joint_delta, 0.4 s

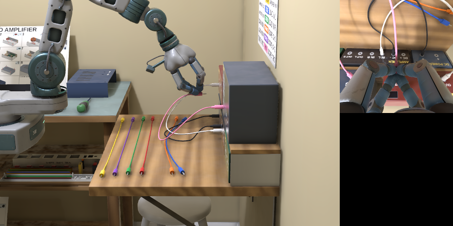R joints -2 -9 9 112 5 29 -39, 690 75 155, 50 3 -86, 58 73 36, 3, tips 0 -14 155, 14 0 155, 0 8 153, -9 0 153. Torso joints 552. Base. Camera 670 -1697 604, -4 96 -29, 100 3 -2

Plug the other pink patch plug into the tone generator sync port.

R490507565427516510509497t500510495i485500491m500490494r510500494 B500500500
